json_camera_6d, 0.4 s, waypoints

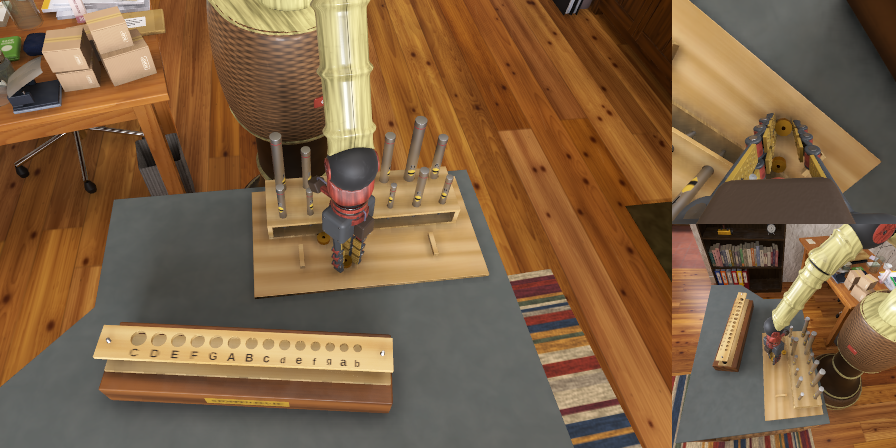R 20 69 975, -2 58 81, -67 60 -45, 25. Camera 860, 2 -59 -81
{"arm": {"position": [0.020, 0.069, 0.975], "rotation": [0.747, 0.549, -0.376, -0.665, 0.598, -0.447], "gripper": 0.025}}

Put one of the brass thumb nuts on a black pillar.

{"arm": {"position": [0.031, 0.067, 0.903], "rotation": [0.934, 0.298, -0.195, -0.356, 0.753, -0.554], "gripper": 0.000}}
